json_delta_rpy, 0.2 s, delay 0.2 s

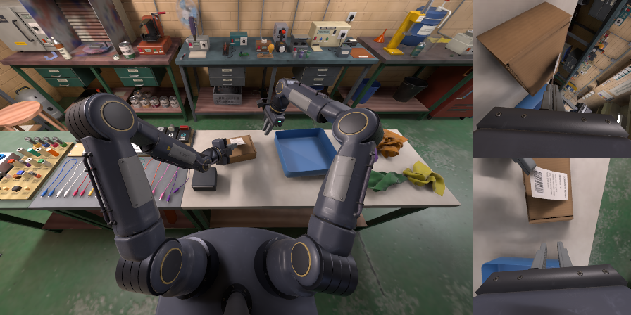R 612 -144 134, -6 24 -97, 97 23 0, 20. L 538 14 107, 71 -56 -42, 58 15 80, 0. Base. Head 0 54. Camera 47 0 690, 59 0 -81, 0 -100 0

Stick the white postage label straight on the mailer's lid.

{"right": {"position": {"x": -4.3, "y": 42.8, "z": -7.1}, "rotation": {"roll": -0.7, "pitch": -0.4, "yaw": -0.2}}, "left": {"position": {"x": -0.1, "y": 0.4, "z": -1.9}}}
